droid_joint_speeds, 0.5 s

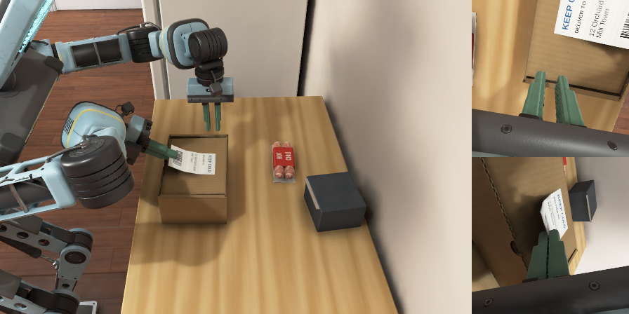R joints 142 8 -104 127 45 -102 31, 485 -1 924, 87 -3 -49, 49 -2 87, 0. L joints 123 22 -68 81 89 -103 -35, 586 90 943, 3 -16 -99, -100 6 -4, 14. Torso joints 297. Base. Camera 602 -808 1623, 4 75 -66, 100 -4 0

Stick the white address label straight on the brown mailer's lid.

[-0.02, -0.02, -0.03, 0.01, -0.03, -0.03, 0.04, 1.00, -0.02, -0.35, -0.11, -0.14, -0.08, 0.14, 0.21, 0.87, 0.000, 0.000, 0.000, 0.000]
